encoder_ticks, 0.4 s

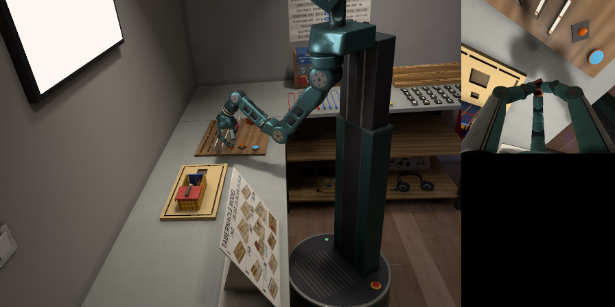R joints 60 29 98 18 -93 158, 347 -403 118, -2 2 -100, -85 52 3, 12, tips 0 -13 152, 12 7 152, -14 8 152. Torso joints 665. Base. Camera 957 1171 992, -31 -82 -48, -90 41 -11
2735,2383,3163,2251,993,3844,12,0,-13,152,12,7,152,-14,8,152,665,0,0,2048

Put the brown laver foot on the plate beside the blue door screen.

2615,2441,3030,2287,1053,3786,0,0,-2,146,-1,1,145,1,-1,143,665,0,0,2048
